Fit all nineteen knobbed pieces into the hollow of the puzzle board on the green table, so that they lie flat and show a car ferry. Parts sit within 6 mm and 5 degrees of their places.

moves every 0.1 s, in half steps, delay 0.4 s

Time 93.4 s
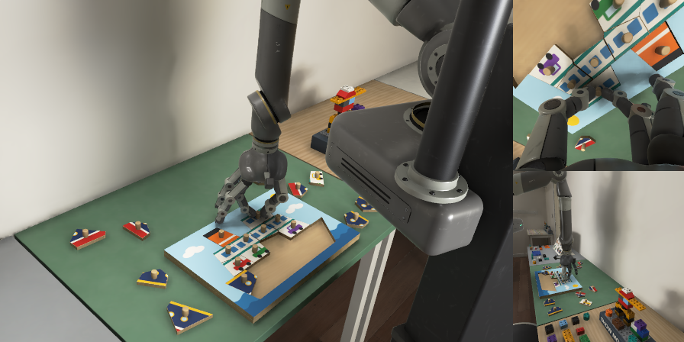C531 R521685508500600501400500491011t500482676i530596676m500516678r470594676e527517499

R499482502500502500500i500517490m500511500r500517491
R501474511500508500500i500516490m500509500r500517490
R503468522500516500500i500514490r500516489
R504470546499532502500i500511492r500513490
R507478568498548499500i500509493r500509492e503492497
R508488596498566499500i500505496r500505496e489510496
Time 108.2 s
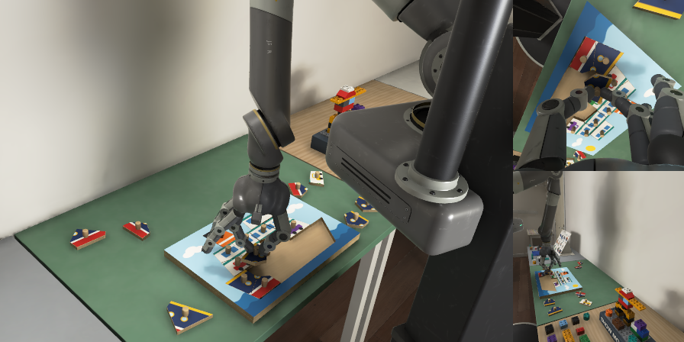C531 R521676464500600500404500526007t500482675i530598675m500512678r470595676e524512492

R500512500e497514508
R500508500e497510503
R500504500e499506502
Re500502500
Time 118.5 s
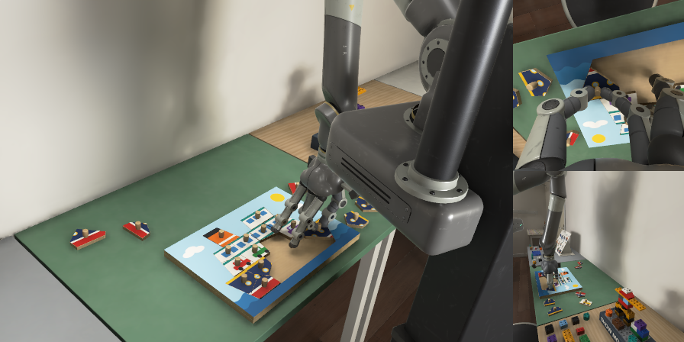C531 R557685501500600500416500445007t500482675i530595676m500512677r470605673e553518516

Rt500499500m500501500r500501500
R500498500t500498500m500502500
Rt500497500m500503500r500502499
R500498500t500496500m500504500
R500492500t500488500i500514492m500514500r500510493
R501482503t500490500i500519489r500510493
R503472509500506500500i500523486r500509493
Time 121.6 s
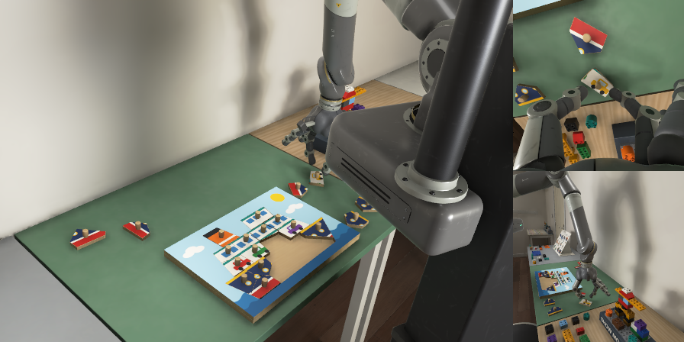C531 R564681566500600500445499584038t500469675i530624657m500529678r470624658e553526519

R502520501t500504500m500495500
R502514501t500504500m500495500
R500508500m500495500
R498504499t500504500m500495500
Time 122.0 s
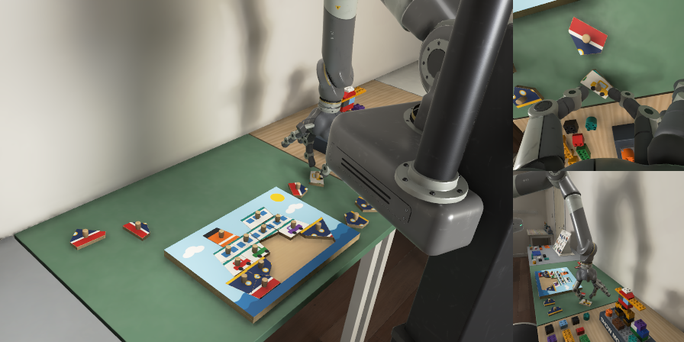C531 R564684566500600500445500584031t500472675i530624657m500526678r470624657e553529520

R500502500m500495500
Rt500504500m500495500
R500500500t500504501m500495500
Rm500495500
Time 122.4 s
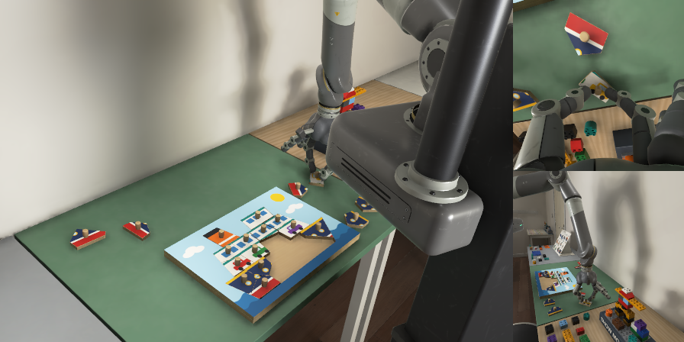C531 R564687567500600500445499584021t500475675i530624657m500520678r470624657e554531521

Rt500504500m500495500
R500494500t500501499m500499499
R501486498t500504498i500498502m500494497r500498502
R498476493500502500500t500507497i500494505m500488495r500493506
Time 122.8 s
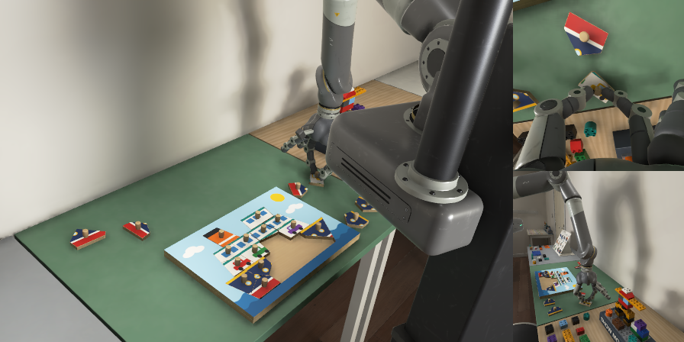C531 R564687567500600500445499584012t500480676i530624657m500514678r470624657e554531521

R493468483500506500500t500509497i500493506m500485494
R487462464498510499500t500509497i500492506m500486494r500492506
R478462446498512499500i500492506r500492506
R470468425500518500500i500492506r500492506
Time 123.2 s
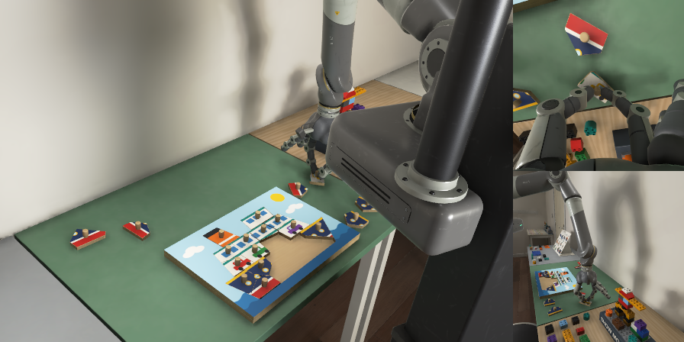C531 R564685566499600500445499584009t500481675i530623658m500513678r470624658e554528520

R465476408500522500500i500492505r500492505
R460486398498526499500i500492505r500492505
R458494393498526499500i500492505r500492505
R457500390500526500500i500492505r500492505
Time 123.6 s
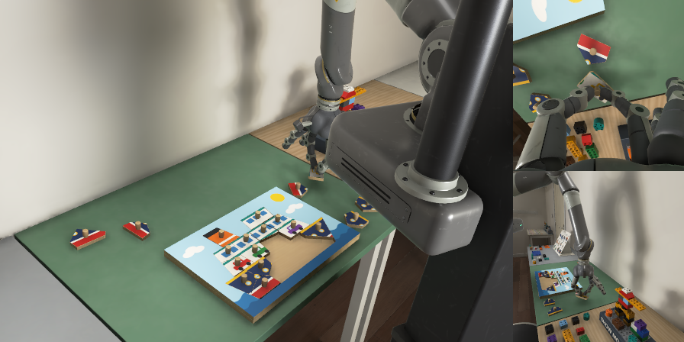C531 R560677557499600500452499588007t500481675i530614665m500512678r470614666e550517514

R458500391500526500500i500492504r500493504
R460500392498526499500
R458500391498526499500i500495502
R457502389497526501500
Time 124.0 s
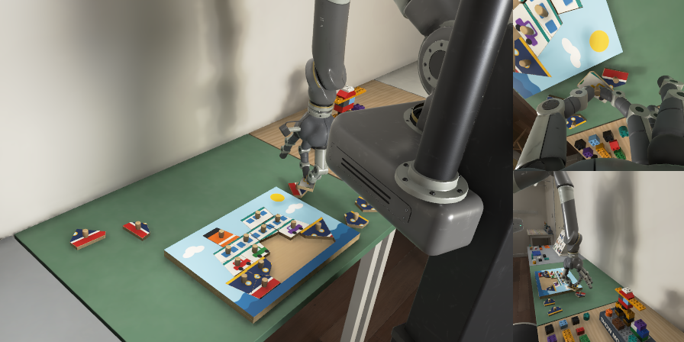C531 R551675534500600501471499596007t500481675i530604672m500512678r470604672e548509508

R460502394497526501500e545520534
R465502408497524501500e527528528
R469504422499520502500
R476512439499514502500
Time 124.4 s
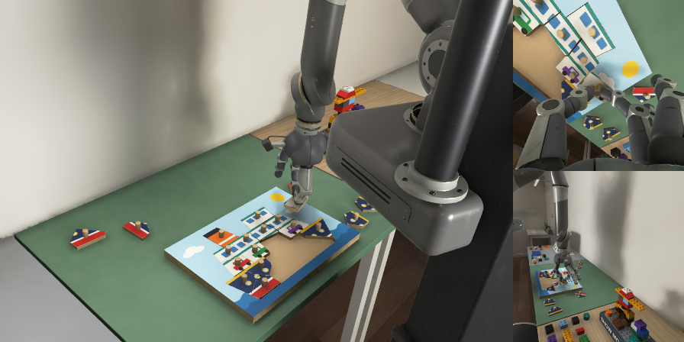C531 R542675510501600501491499600007t500481675i530596675m500512678r470599675e554508510

R484516459499510502500
R491518478
R495516490498502499500
R499514497
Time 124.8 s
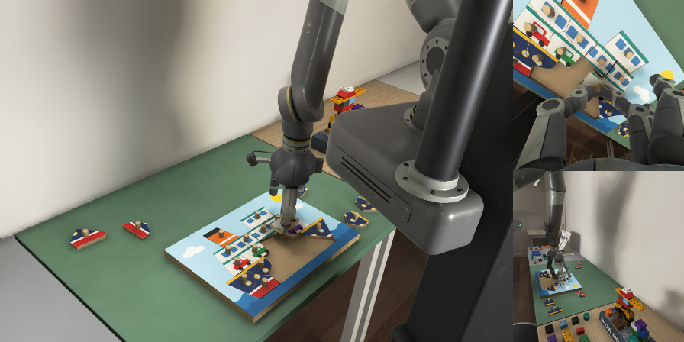C531 R534676490500600500508500600007t500481675i530596676m500512678r470598675e556514515

R500512500
R500508500
R500504500
R500502500502500501500
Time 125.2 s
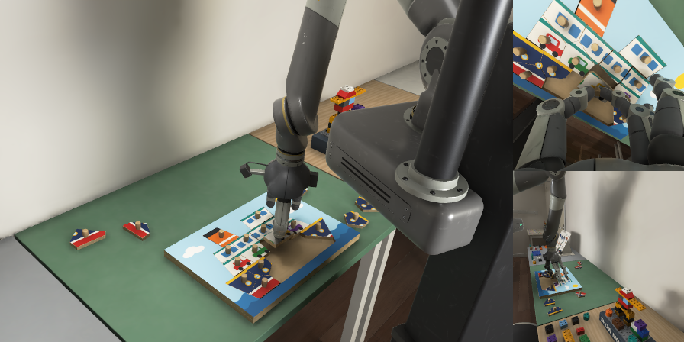C531 R533679486500600500512500599007t500481675i530596676m500512678r470598675e555519517

hold
hold
R501498503500504500500
R500498506500506500500
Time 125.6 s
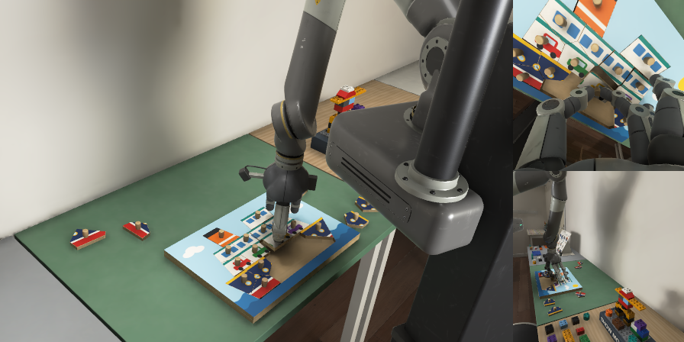C531 R533681486500600500512500599007t500481675i530596676m500512678r470598675e555521518

R501502504
R501506503
R500510500
R498512499
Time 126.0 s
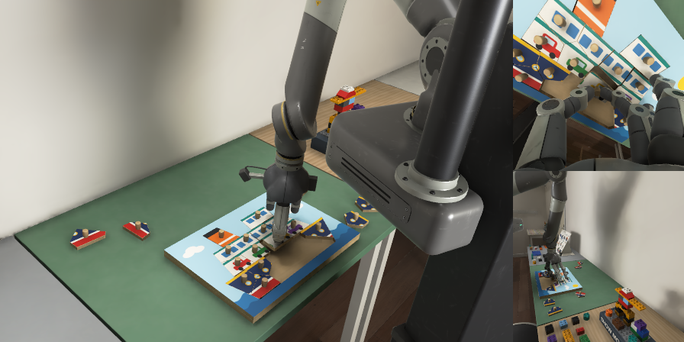C531 R533681486500600500514500599007t500481675i530596676m500512678r470598675e556521518

R497512501
R497510503
R494506504
R491504508
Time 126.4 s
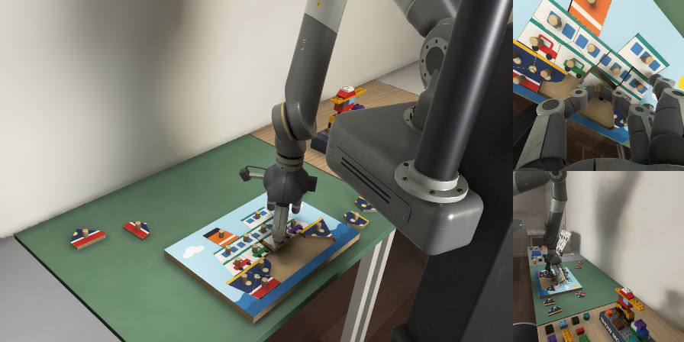C531 R533682487500600500514500599007t500481675i530596676m500512678r470598675e555523519

R494502506
R496500505
hold
hold
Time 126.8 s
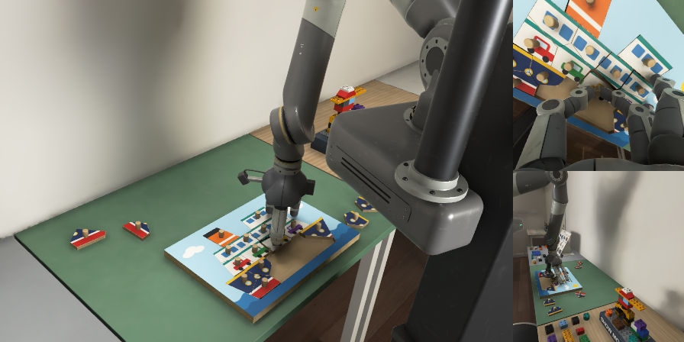C531 R532684487500600500514500599007t500481675i530596676m500512678r470598675e554525519

R500500500t500507498m500490496r500499500
R500498500t500502499m500497499
Rt500499500m500501500r500501500
Rt500498500m500502500r500501500
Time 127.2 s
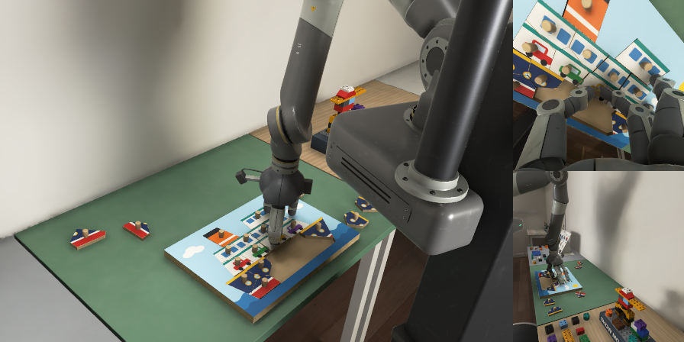C531 R531685488500600500514500599007t500481675i530596676m500512677r470598675e554524519

Rt500497500m500503500
R500498500t500496500m500504500
R500492500t500488500i500514493m500514500r500512492
R498482499500502500500t500490500i500517491m500514500r500519488e503482492
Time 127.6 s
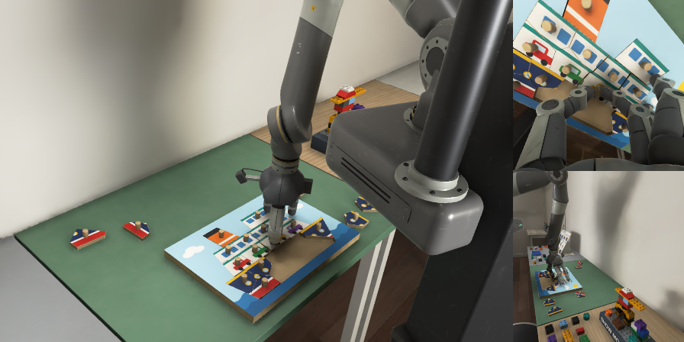C531 R531684488500600500514500599011t500480676i530596676m500514678r470599675e554524519

R490474499500504500500t500493500i500516490r500520487e496470486
R477468499498508499500i500514490r500514490e483462475
R454472497498512499500i500513490r500507494
R431478498500520500500r500504496
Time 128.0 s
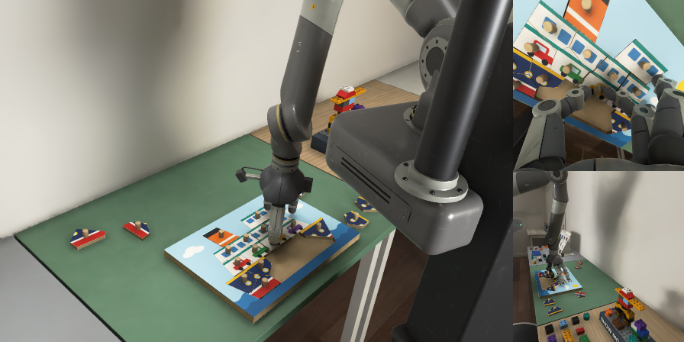C531 R531682488500600501515499599031t500471676i530607671m500525678r470609669e554522518

R405488495500528500500i500505496r500503497e434488457
R384496493500532500500i500502498e434506463
R375500494500534500500e443520475
R377500495500536500500e453528482
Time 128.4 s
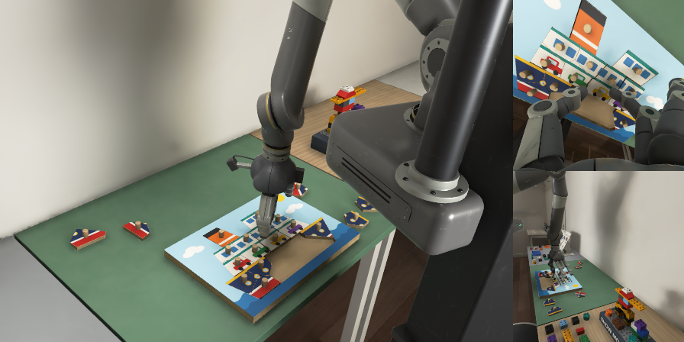C531 R521676488500600500525500597038t500468676i530622659m500529678r470622659e547514511

R377500495500536500500i500503497e456534485
R377500495500536500500e456538485
R375498494499536502500
R377500495501536503500
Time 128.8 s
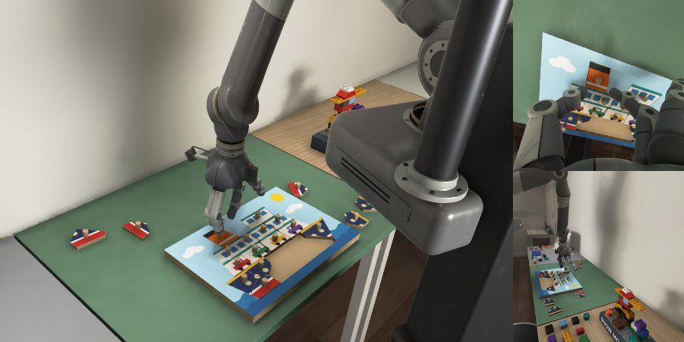C531 R494676487500600500549500587038t500468676i530621660m500529678r470624657e534518505

R377500495502536501500
R377500495500536500500
R377500495501536503500i500504496
R379500497501534503500
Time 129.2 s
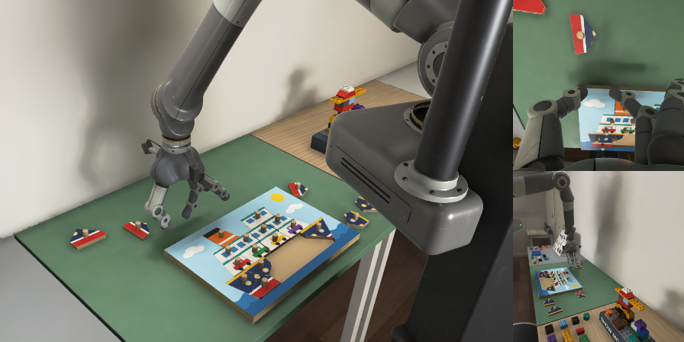C531 R467676485500600500572500570038t500468676i530622660m500529678r470624657e524527501

R392502495501530503500
R411510495501526503500i500503497e466570470
R433516499501520503500
R455520502501514503500
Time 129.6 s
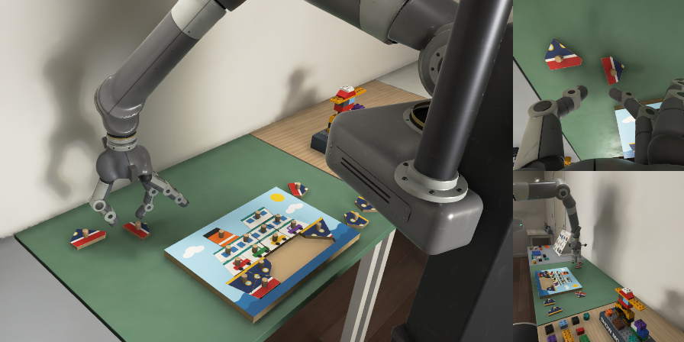C531 R440676484501600500588499548038t500468676i530622660m500529678r470624657e512540492

R472518501
R487514500501502503500i500503497e496526499
R495508503e504516508
R499504504
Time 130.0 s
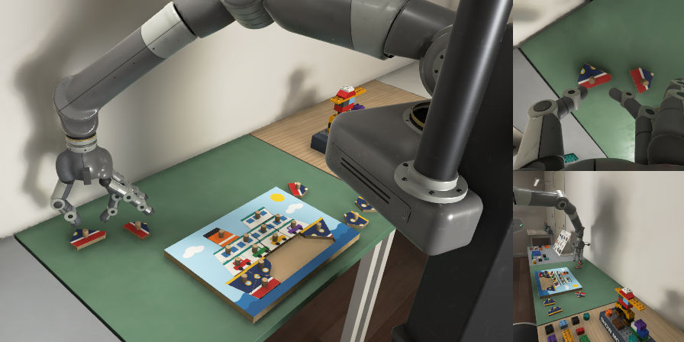C531 R424679483501600500594499533038t500468676i530621660m500529678r470624657e505554485

R500502500i500503497
hold
Ri500503497
Ri500503497
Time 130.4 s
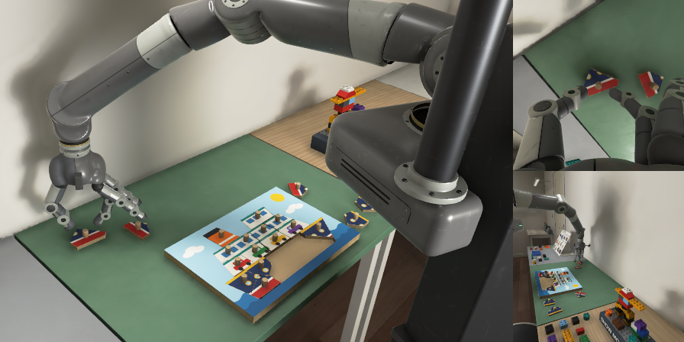C531 R422682483500600500595500532038t500468676i530620661m500529678r470624657e505559485

R502502501t500504500i500506495m500496500
R502510501t500505500m500495500
R504520501t500505500m500495500
R502522501t500505500i500503497m500495500
R500520500t500505500m500495500
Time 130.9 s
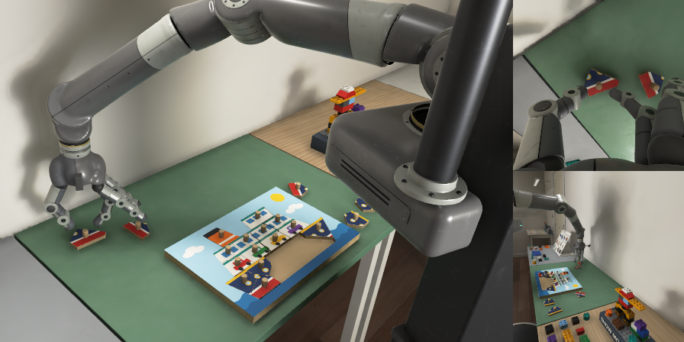C531 R422682483500600500595500532037t500469676i530619662m500529678r470624657e505559485

R501514498t500505500m500495500
R502508501t500505500m500495500
Rt500505500m500495500
R500502500t500505500m500495500
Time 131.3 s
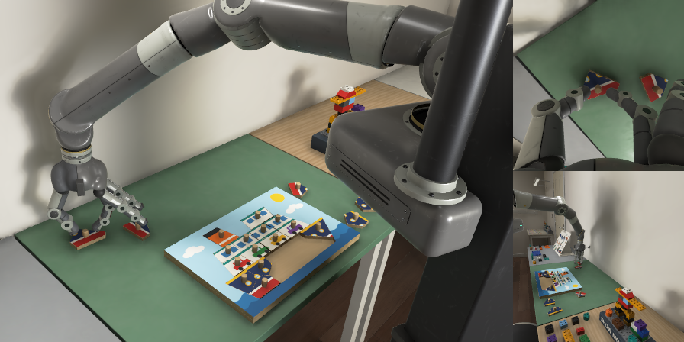C531 R423686483500600500595500532024t500475676i530623659m500522678r470624657e505562485

Rt500505500m500495500
Rt500505500m500495500
Rt500501500m500499500
Rt500503498i500502498m500493497r500498502
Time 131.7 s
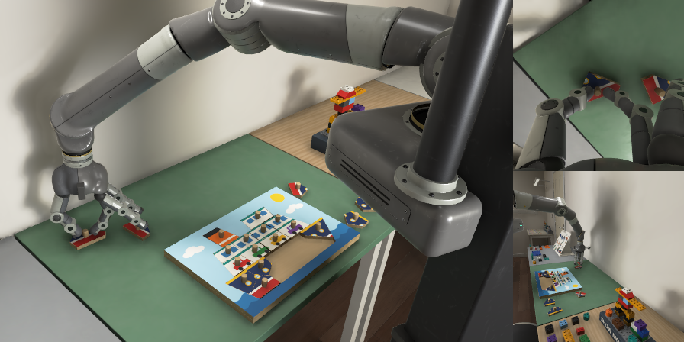C531 R423687483500600500595500532013t500481676i530621660m500517678r470624657e505563484

R500494500t500507497i500498502m500488495r500493506
R502486501t500509496i500494505m500485493
R508474501i500492506m500486494r500492506
R518468502t500509496i500492506m500486494r500492506
R540462501t500509497i500494505r500492506
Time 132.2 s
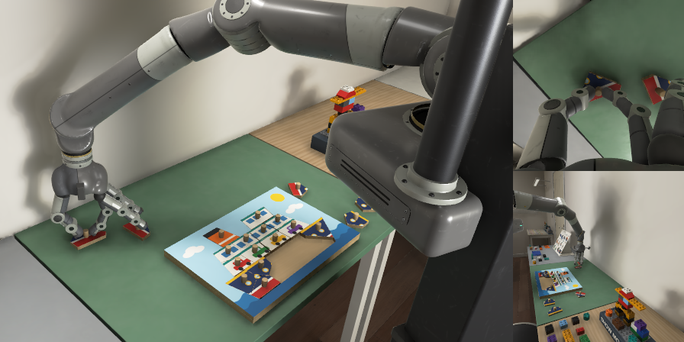C531 R423687483500600500595500532009t500483676i530621661m500514678r470623658e505563484

R563460502i500493504r500492505
R587466504i500496503r500492505
R606476504r500492505
R617486503498498499500r500492505
